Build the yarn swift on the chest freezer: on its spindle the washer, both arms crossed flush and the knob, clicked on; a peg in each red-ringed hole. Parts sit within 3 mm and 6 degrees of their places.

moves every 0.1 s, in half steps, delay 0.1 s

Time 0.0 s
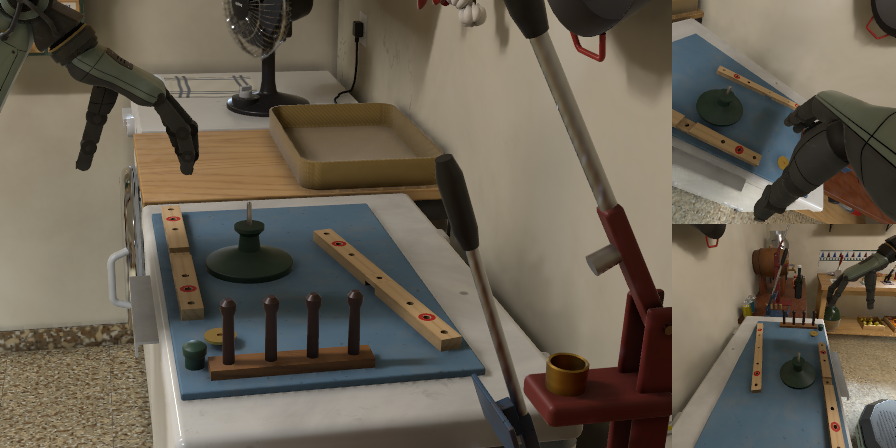C521 R434612603500600500599500513115t519487648i527625649m505626650r484626645e355625593

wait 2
Ri501500500m501500500r500488501
Ri502500500m502500500r500451492
Ri503500500m502500500r502430465
Rm502500500r503442438
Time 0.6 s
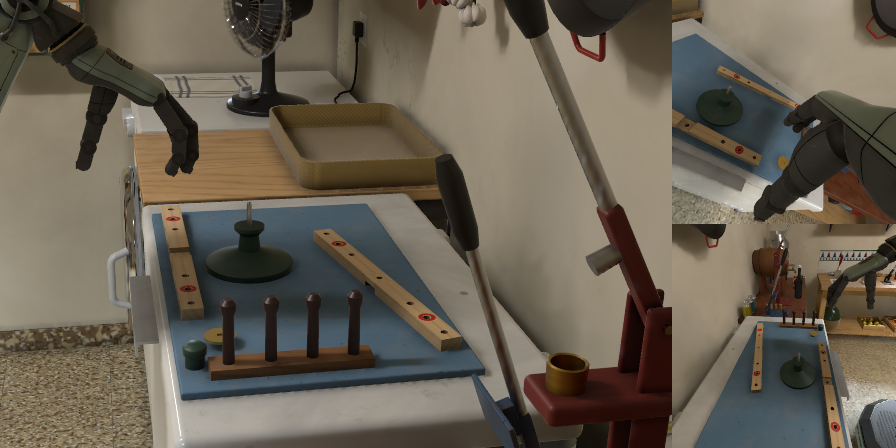C521 R434612603500600500599500513115t519487648i529625649m507626650r483590642e355625593

Rr503474446
hold
Rr500500491
Rr500500498
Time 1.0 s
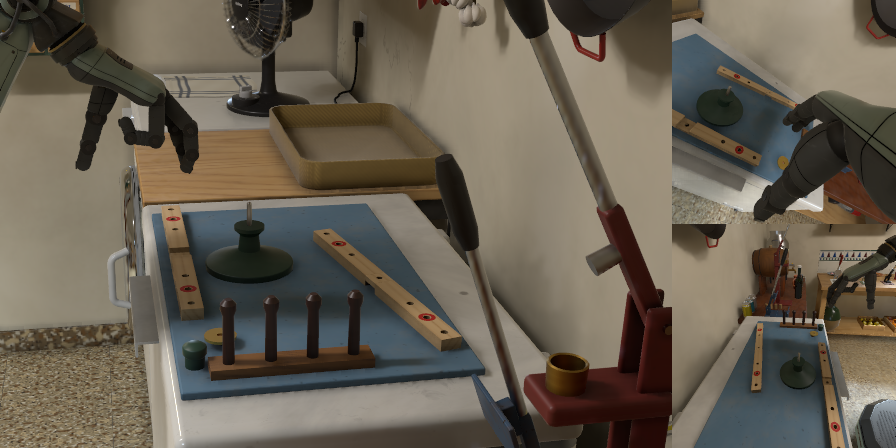C521 R434612603500600500599500513115t519487647i530625649m508626650r486548581e355625593

R500494500
R500480500e502482499
R500464500e500464500
R500456500e500456500
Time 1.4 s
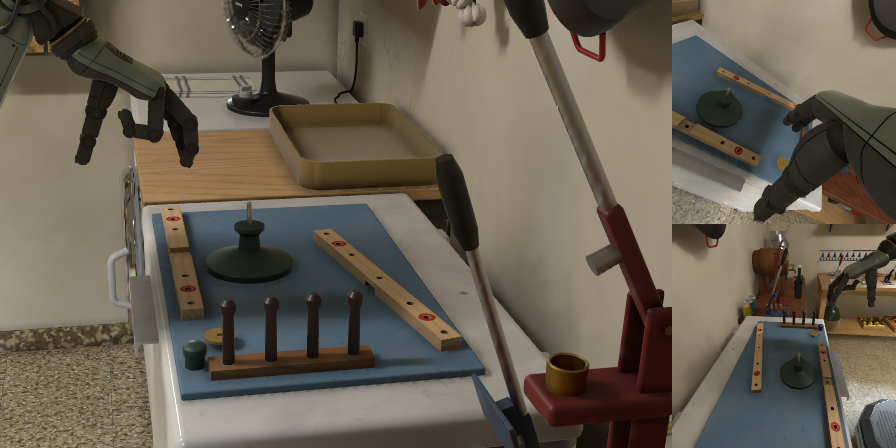C521 R434608603500600500599500513115t519487647i530625649m508626650r486548580e356621593

R500456500e500458500
R500464500e496462500
R500480500e494476500
R500496500
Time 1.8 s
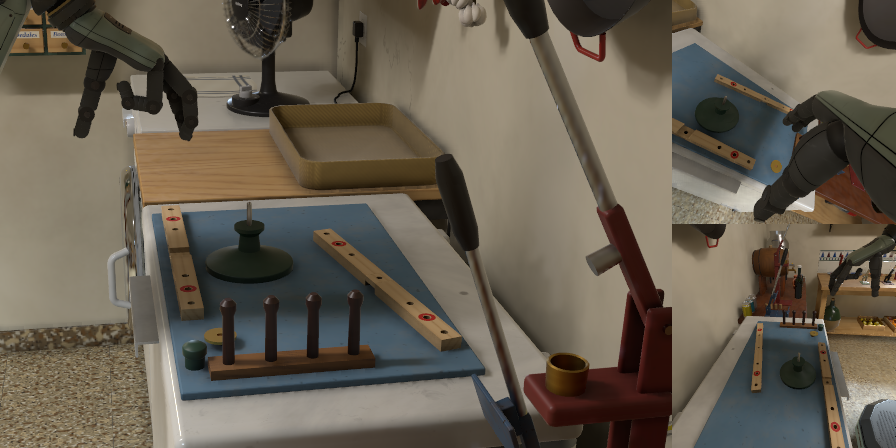C521 R434600603500600500599500513115t519487647i530625649m508626650r486548580e355613593

hold
hold
hold
hold
B504500497
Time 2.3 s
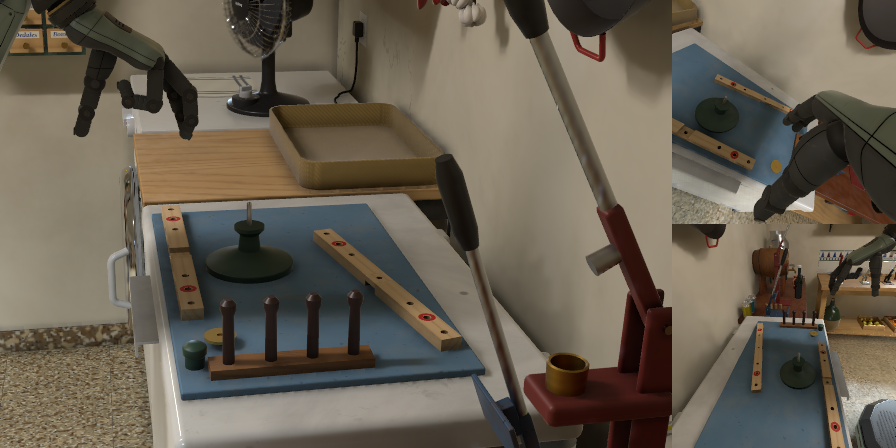C521 R434600603500600500599500513115t519487647i530625649m508626650r486548580e355613593

B516500488
B530499478
B540499470
R512506497 B545499467
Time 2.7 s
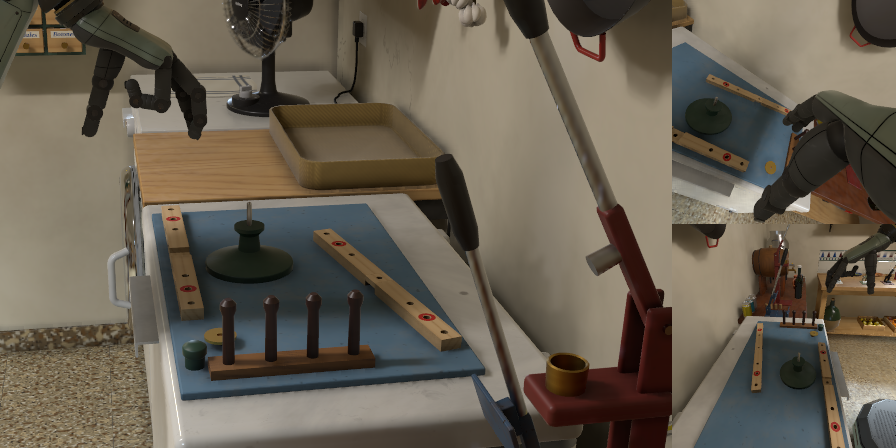C521 R442600597501600500600499508115t519487647i530625649m508626650r486548580e366613590

B545499466
B539499470
B527499480
B512500491
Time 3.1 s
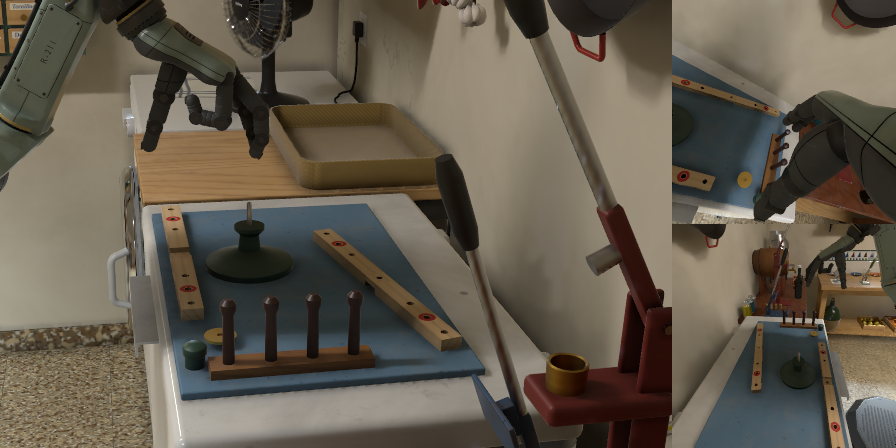C521 R462601583500600500600500498115t519487647i530625649m508626650r486548580e383613584

R493496503
hold
hold
hold
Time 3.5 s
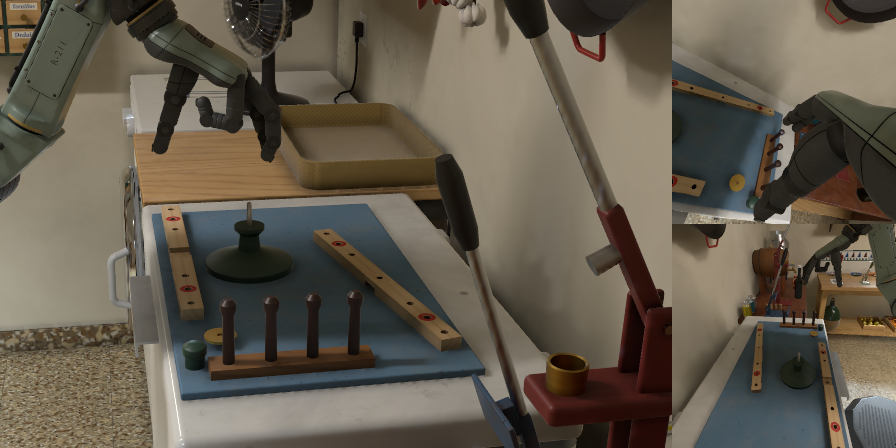C521 R463600582500600500600500498115t519487647i530625649m508626650r486548580e384613584

R506504500
hold
hold
hold
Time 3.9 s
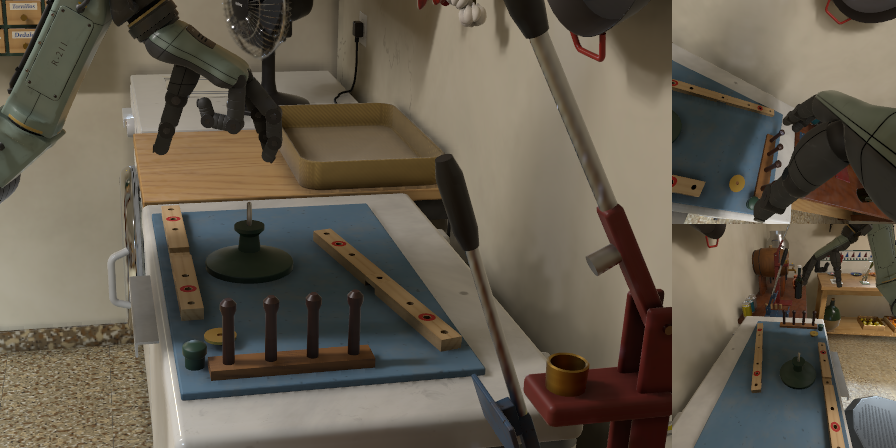C521 R463601582500600500600500498115t519487647i530625649m508626650r486548580e384613584

hold
R502518499t500501500i500497501m500499500
R503538497500498500500t500504501i500493501m500496500
R502564495500494500500t500507501i500490501m500492500
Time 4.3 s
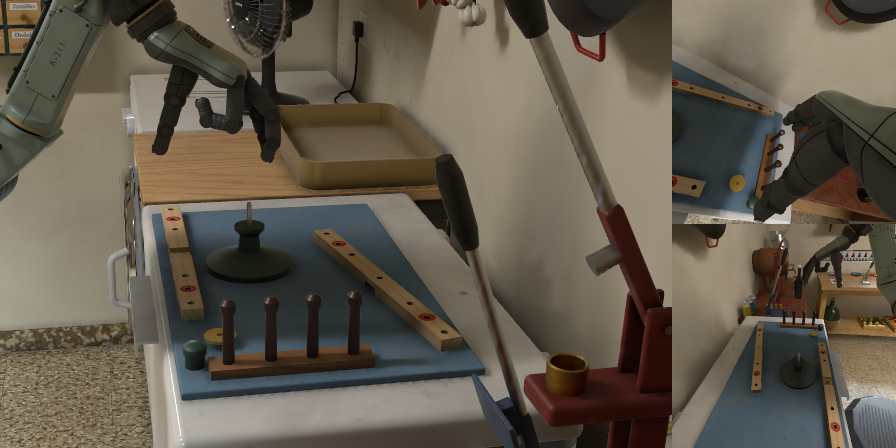C521 R463603582500600500600500498115t520488648i530623650m508625650r486548580e381615585

R500588496500494500500t500509501i500490500m500490500
R501600493500494500500t500511500i500490499m500489500
R503602492499492498500t500511500i500490500m500489500
R503604492501492497500t500511500i500490500m500489500
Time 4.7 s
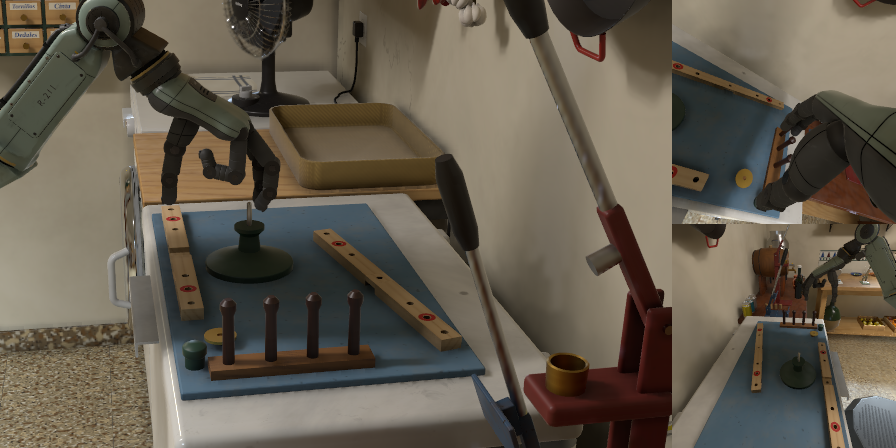C521 R464622581499600500600501503091t520500649i530609650m508612650r486548580e367620586

R502604495502494499500t500510500i500490500m500490500
R502600495499494498500t500511500i500496500m500490500
R501594493499494498500t500503500i500496500m500495500
R500574496t500503500m500496500
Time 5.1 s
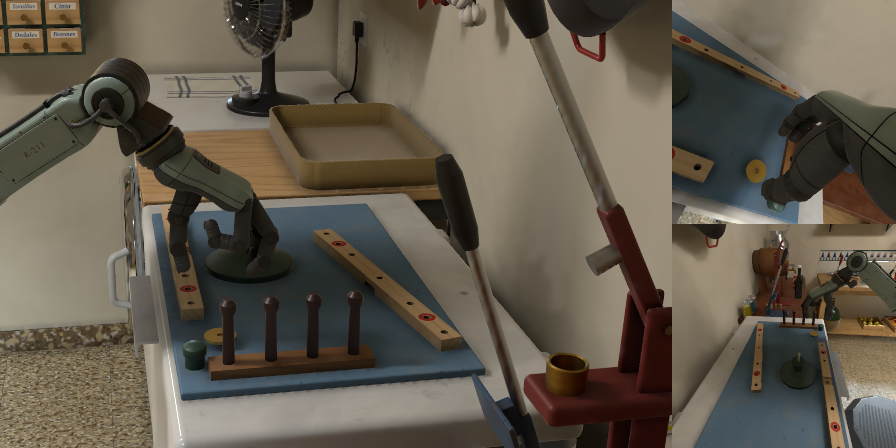C521 R464645580499600500600501509067t520513649i530599650m508599650r486548580e357622587

R501548497t500502500
R500524500t500513499i500494500m500493499r500500497
Rt500501500i501500500m500499500r501500500
Rt500498500m500501500
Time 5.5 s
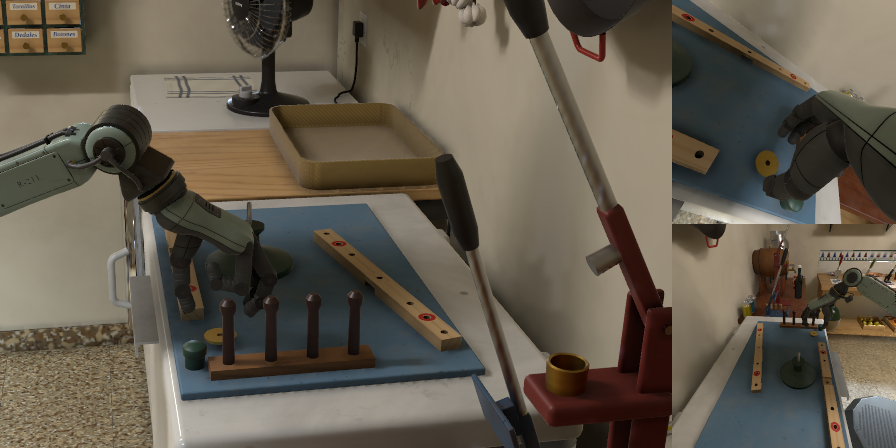C521 R464654579500600500600500509055t520520648i530594650m508594649r486548579e354623587

Rr500500501
R500502500t500502500i500497500m500498500
R500512500t500502500i500499500m500499500
R499524498t500508499i499496499m500496499r500500499
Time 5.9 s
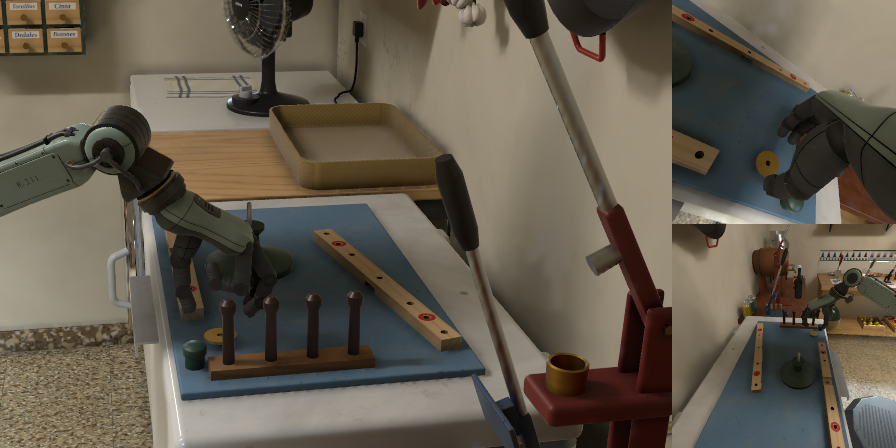C521 R464655579500600500600500509059t520517649i531595650m508595650r487548580e354623587

R499534498t500502500i500497500m500498500r500500501
R500538500t500504500i500497500m500498500r500500499
R500534500t500510499i500494500m500495500r500500497
R500526500t500501500i500498500m500498500r500500501
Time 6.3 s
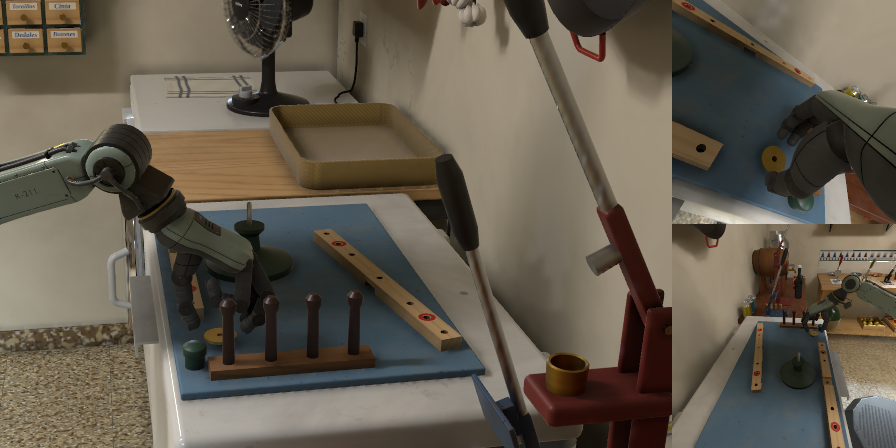C521 R464662579499600500600501509051t520522648i531591650m508592649r487548579e352623587

R500516500t500502500i500496500m500496500r500500502
R500506500499500498500t500501500i500496500m500496500r500500502
Rt500503500i500495500
Rt500503500i500495500m500496500
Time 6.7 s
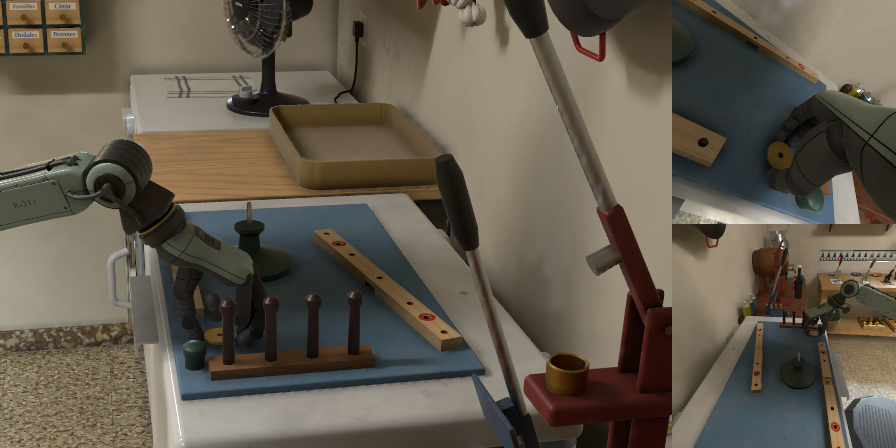C521 R464665579500600500600500509042t520526648i531587650m508588649r487548580e352623588

Rt500503500i500495500m500496500
Rt500498500i500501500m500496500
Ri500501500m500496500
Rt500506499i499496499m500499499r500500499
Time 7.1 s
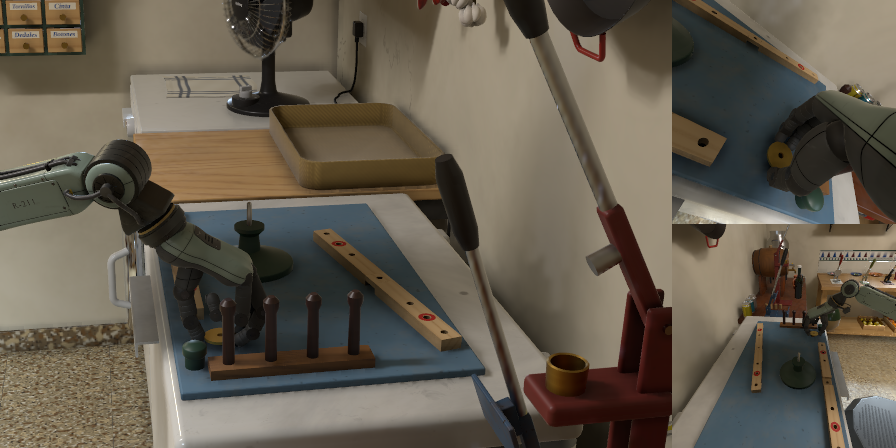C521 R464665579500600500600500509038t520526648i531584650m508583650r487548580e351623588

Rt501514498i499492499m500498499r500500496
Rt500510498i500495499m500499499
R500496500t501510498i500495499m500497499r500500496
R500484500t501511498i499494499m500495499r500500497
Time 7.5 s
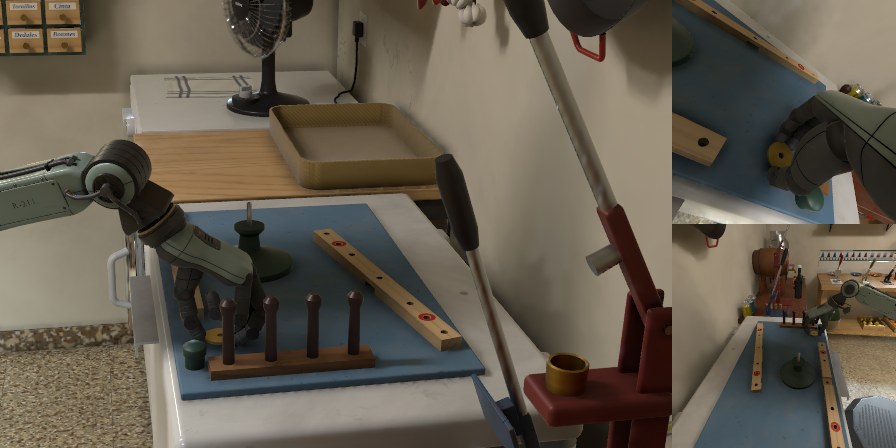C521 R464665579500600500600500509035t519529648i531582650m508583649r487548576e351623588

R500472500t501512498i499493498r500500497
R500468500t501513498i499492498m500494498r500500497
R500470500m500493498r500501497
R500480500t501514497r500501497
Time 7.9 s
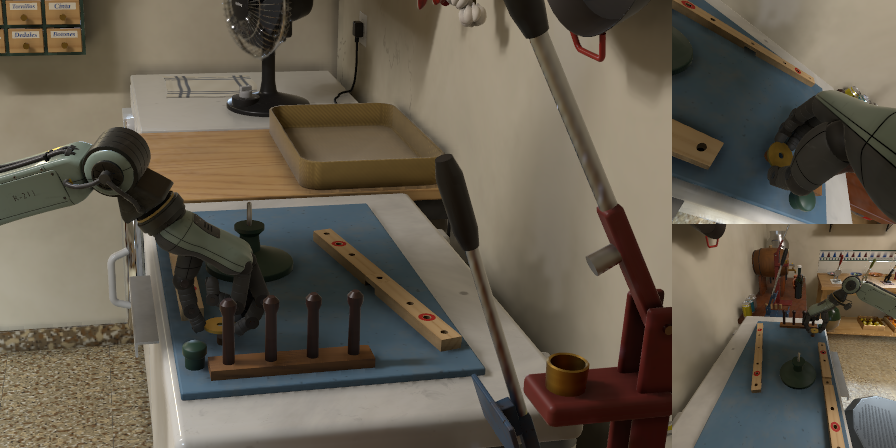C521 R464660579500600500600500509034t519529648i531582650m508583649r487548573e352623587

Ri499492498r500501497
Rt502515497r500501497
Rm500493498r500501498
R501498502t502516497r500502499
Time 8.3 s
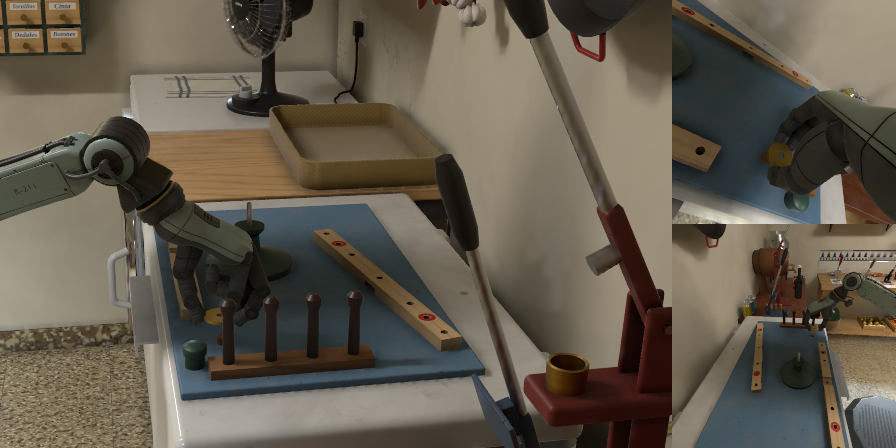C521 R464658579500600500600500509034t519529648i531581650m508583649r487550568e353623587

R502494514t502516496i498491498
R503486533500498500500m500492498
R505476559t502517496
R507468579500498500500i499490498
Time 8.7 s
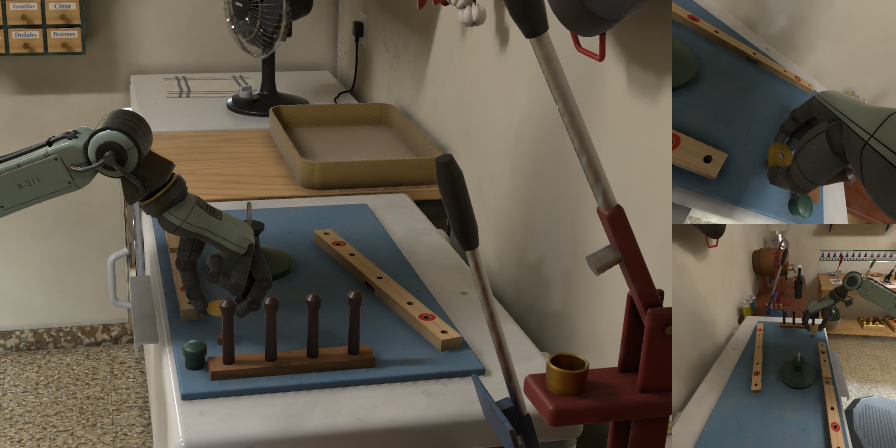C521 R465654587500600500599500510034t520529648i531582650m508582650r487552568e354623588

R506462588500498500500t501518496
R506462593501498502500m499491497
R507460592501496502500
R507460592
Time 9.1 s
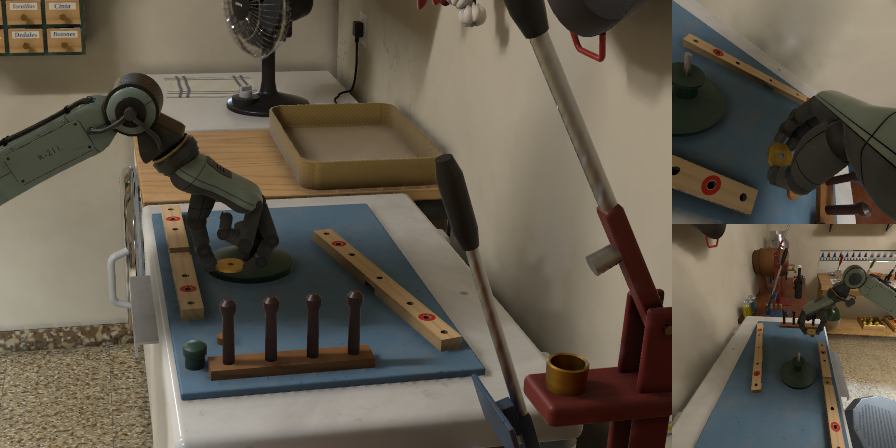C521 R466647604500600499599500511034t520529648i531581650m508582650r487552568e356622591

R506462593502498499500
R506462593502498499500
R507460592500496500500
R507460592
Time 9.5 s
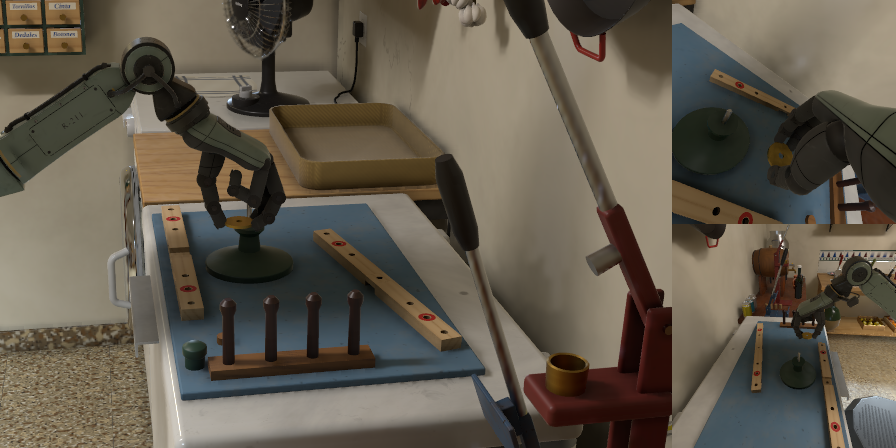C521 R467639625500600500599500513034t520529648i531581650m508582650r487552568e363621596

R507462590503498501500
R506464584503498501500
R504472563
R501482540500498500500
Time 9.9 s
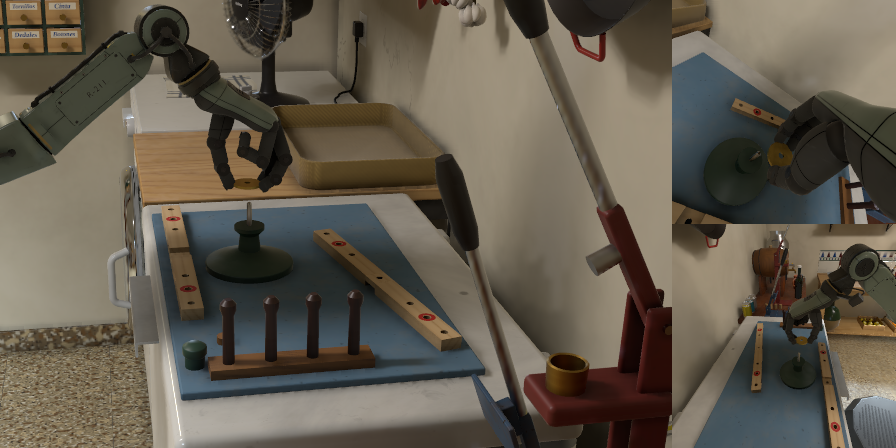C521 R469630645500600500599500515034t520529648i531581650m508582650r487552568e373617606

R501492519
hold
R500500500502500499500
hold
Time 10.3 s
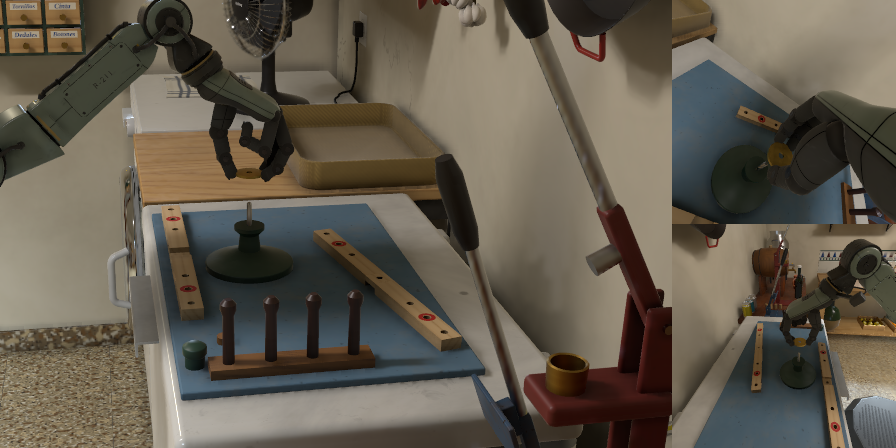C521 R469629648500600500599500515034t520529648i531581650m508582650r487552568e374616607

hold
R500504500
R500514500
R500530500
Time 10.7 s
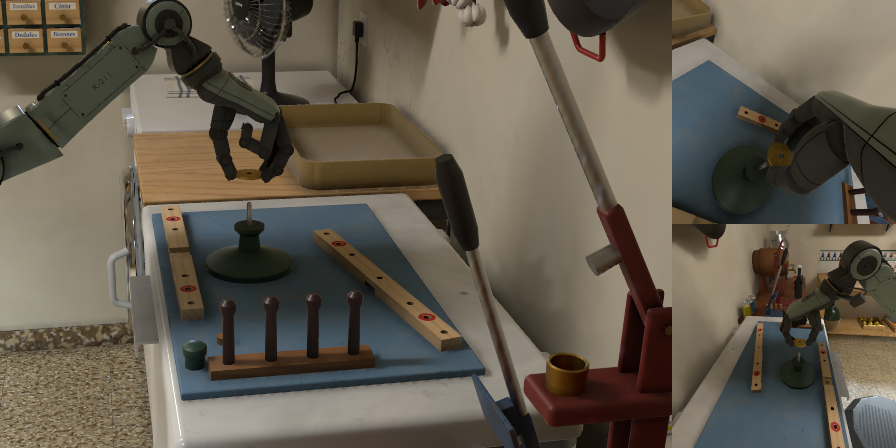C521 R469630648500600500599500515034t520529648i531581650m508582650r487552568e373617607

R500544500
R500548500
R500546500
R500542500
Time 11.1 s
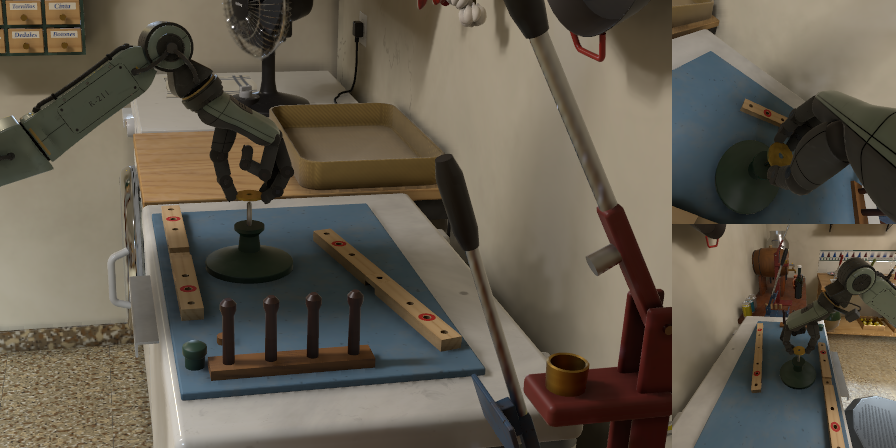C521 R469640648500600500599500515034t520529648i531581650m508582650r487552568e369618605

R498538501t502514497i499492498m500494498
R498530501t500505499i500498499m500498499
R500520500t500499500i500501500m500501500
R500512500
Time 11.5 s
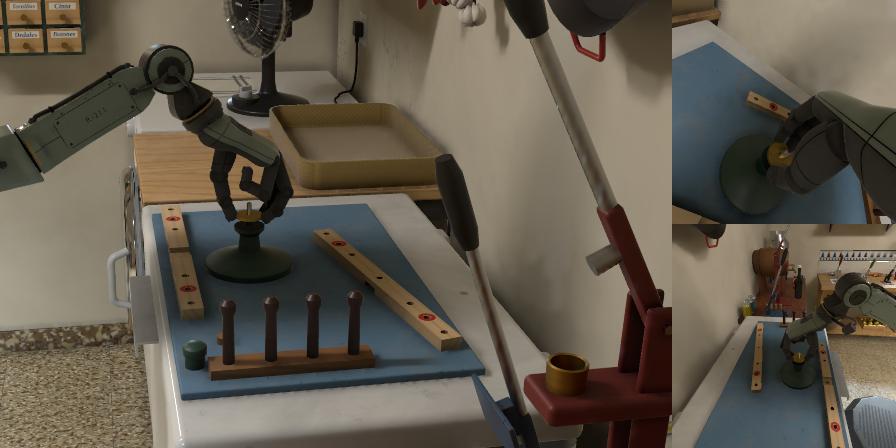C521 R469647648500600500599500515036t520528649i532582650m508583650r487552568e367619604

R499506498
R499502498i500501500
R500500500t500498500i500502500m500503500
Rt500494500i500508500m500507500r500499502
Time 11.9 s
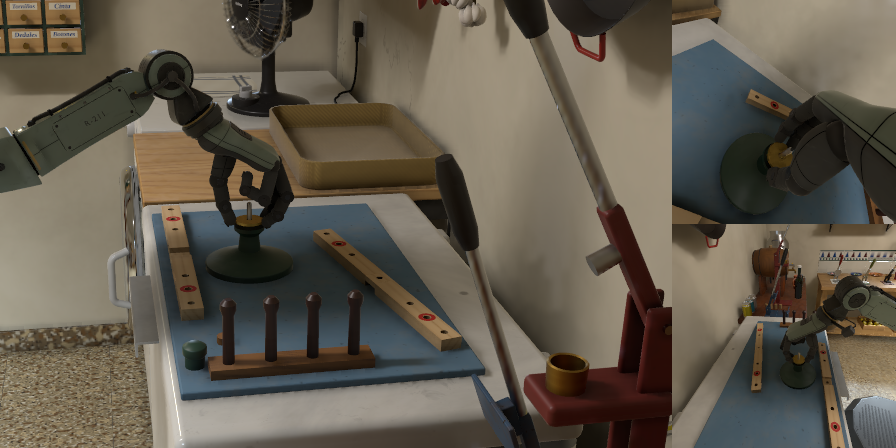C521 R469648648500600500599500515038t520527649i531584650m508585650r487552568e367619604

Rt500492500i499509500m500509500r500498506
Rt500495500m500506500r500499506
Rr500499507
Rm501500500r500499506
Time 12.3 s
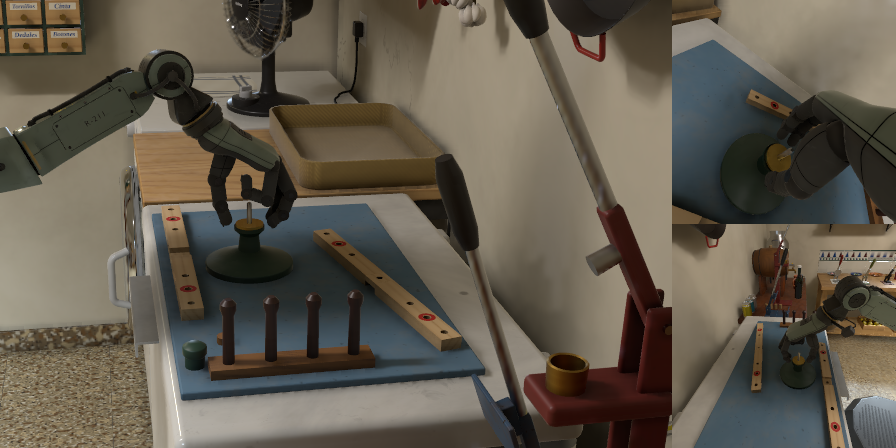C521 R469648648500600500599500515054t519520649i531593650m508593650r487550575e367619604

Rr500498505
hold
hold
R500486500
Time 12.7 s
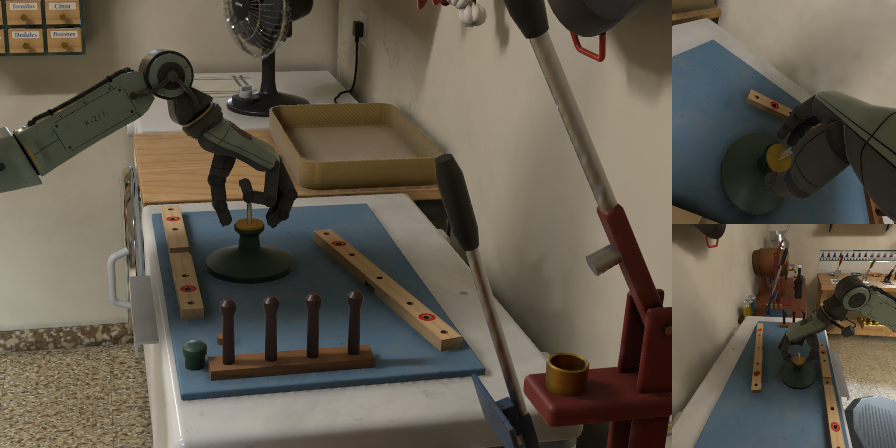C521 R469648648500600500599500515054t519520649i531593650m509593650r487548580e367619604

R500466500
R500440500
R494424502t500502500i500498500m500498500
R465450514500498500500i500499500m500499500
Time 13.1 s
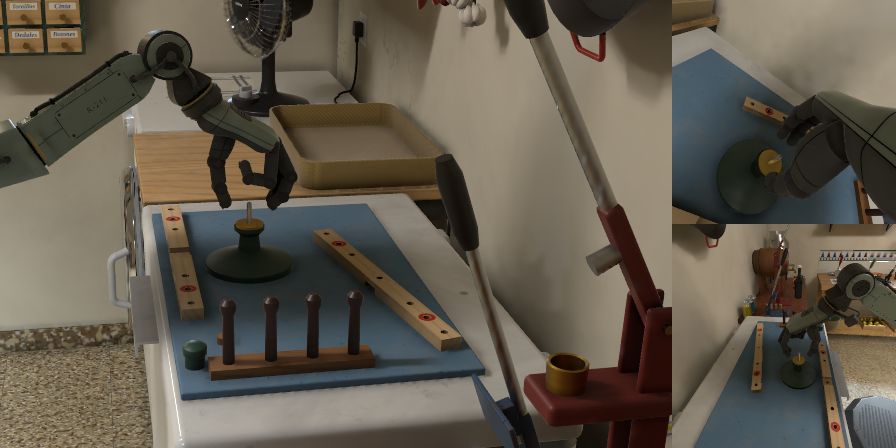C521 R469636648500600500599500515053t519520649i530592650m509592650r487548580e370618606

R432490530498496501500t500508499i500496499m499496499r500501498
R415514535498494501500t500502500i500498500m500498500r500501500
R413524536501494502500t500505500i500496500m500497500r500500499
R416532537501496502500t500498500i500500501m500500501r500500501
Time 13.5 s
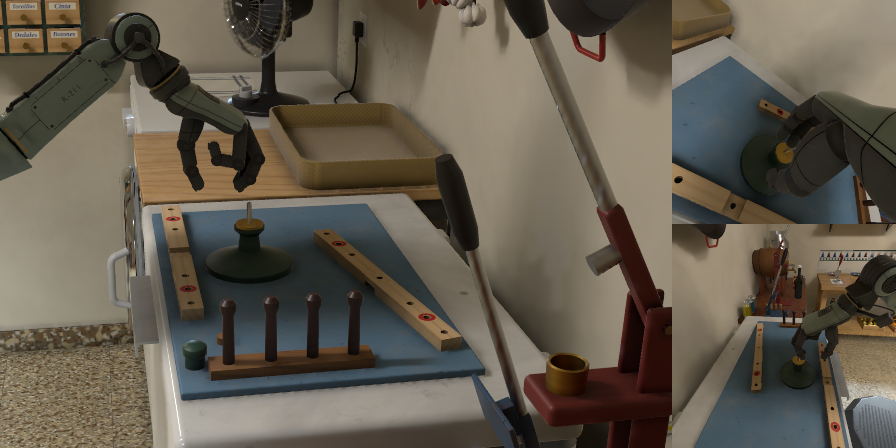C521 R452637655500600500598500519045t520525648i530589650m508589650r487549579e359621604

R423538534501496502500t500498500
R446558522501496502500i500501500m500501500r500500501
R472574511
R489564505
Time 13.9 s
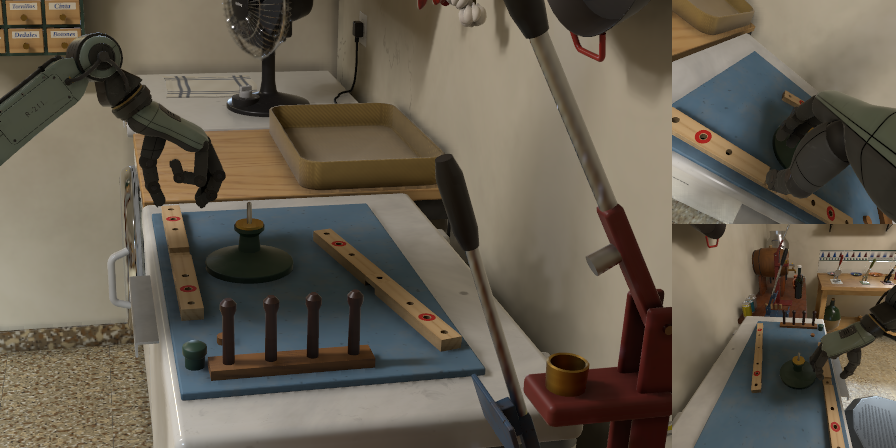C521 R439650661500600500598500521047t519523648i530589650m508589650r487549580e349623599

R496542502
R500520500
hold
hold
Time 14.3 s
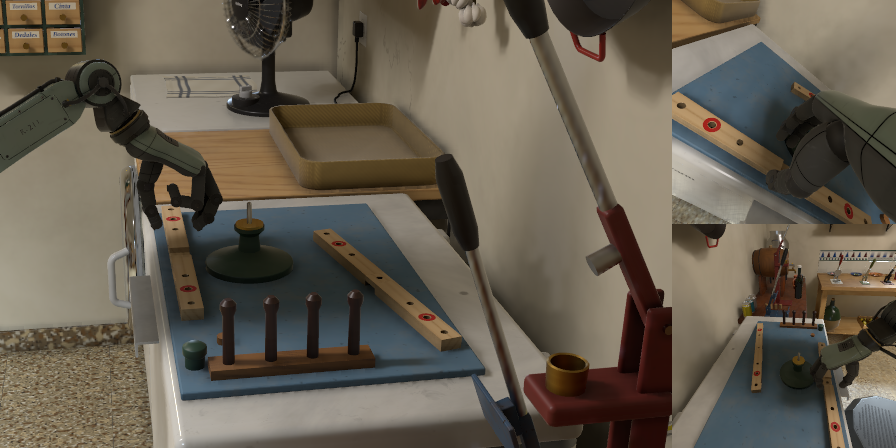C521 R439655661500600500598500521047t519523648i530589650m508590650r487549580e347623598

R500510500499500498500t500501500i500498500m500498500
R500524500i500499500m500499500
R500532500t501510499i500495499m500495499r500500499
R500534500t500501500i500498500m500499500r500499500
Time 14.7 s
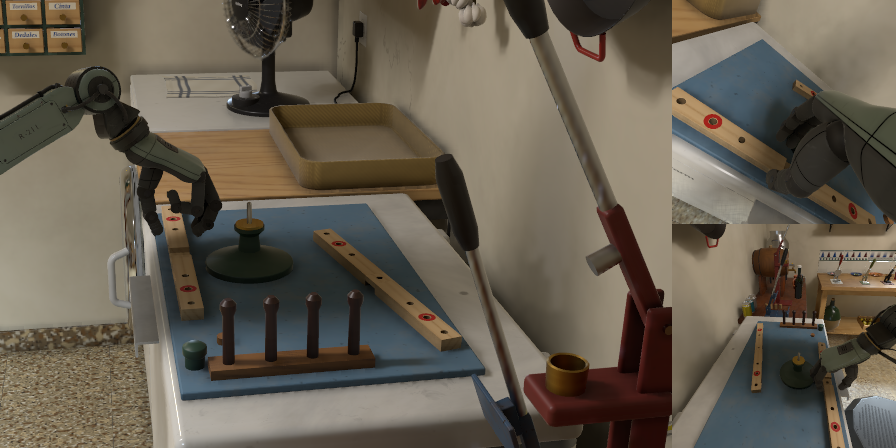C521 R439660661500600500598500521042t520526648i530587650m508587650r487549579e346624597

R500532500
R500524500t500509498i500495499m500495499r500500498
R500514500t500500501i500499500m500499500r500501500
R499506498t500502500i500497500m500496500
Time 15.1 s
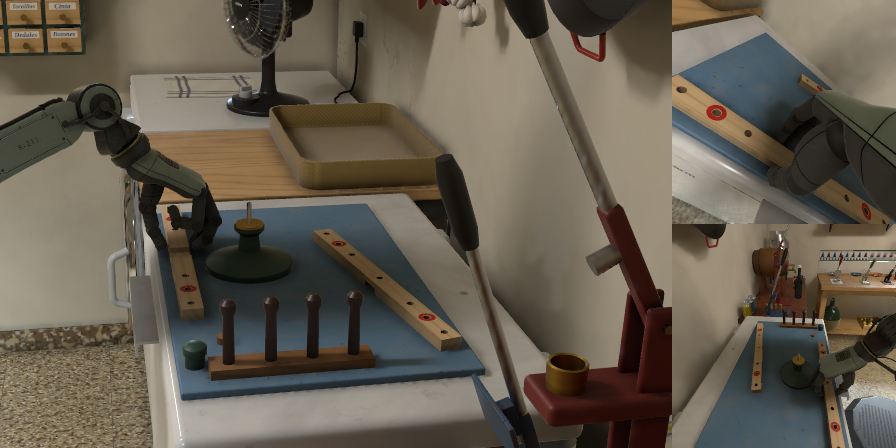C521 R439665661500600500598500521033t520531647i530583649m508584649r487548578e345624596

R500502500t500495501i500497501m500497501
Ri500496500m500496500r500500501
R500500500i500495500m500495500
Ri500494500m500495500
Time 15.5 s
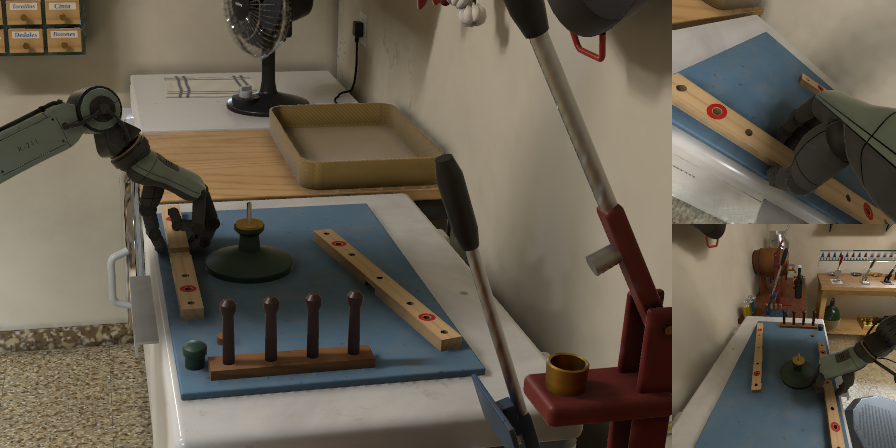C521 R439665661500600500598500521034t520527648i531580650m508581650r487549580e345624596

Rm500495500
Ri500501500m500495500
Rm500495500
Rt501513498i499493498m500495498r500500499
